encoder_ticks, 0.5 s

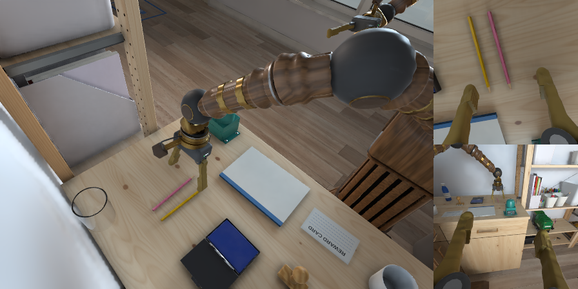R joints 130 45 30 124 61 -36 44, 407 -60 229, 13 98 -14, 95 -16 -25, 100. L joints 138 51 -5 81 125 48 88, 422 602 49, -1 16 -99, 100 6 0, 96. Torso joints 322. Camera 142 822 596, 42 -48 -77, -69 -72 8
3527,2561,2387,3453,2740,1635,2547,100,3615,2633,1988,2972,3476,2595,3053,96,322

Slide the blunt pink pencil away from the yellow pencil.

3526,2562,2387,3454,2740,1635,2546,100,3580,2702,2057,2910,3533,2648,2962,20,322
